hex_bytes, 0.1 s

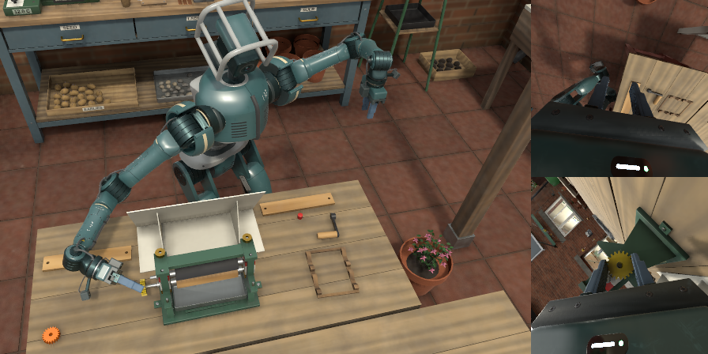R -308 1258 723, 92 28 -29, -11 87 48, 42. L 416 1058 1339, 0 100 0, 25 0 -97, 38. Base. Camera 1372, 4 73 69, 100 -5 0

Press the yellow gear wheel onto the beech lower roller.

7EF80681D800800800B5B800800800800800800A79800800800
